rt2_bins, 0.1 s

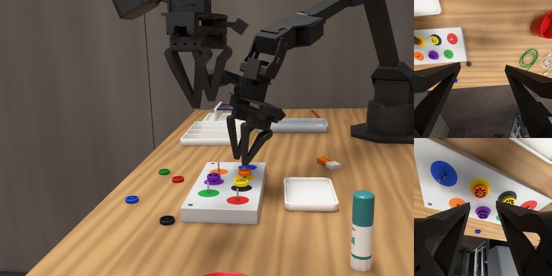R 362 -6 868, 25 16 -95, -53 85 0, 38. L 369 197 1010, 2 5 -100, 2 100 5, 66. Camera 198 780 1105, 27 -93 -24, -96 -26 -4

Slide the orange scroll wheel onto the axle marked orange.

0 127 127 123 128 127 128 109 128 128 128 128 128 128 0
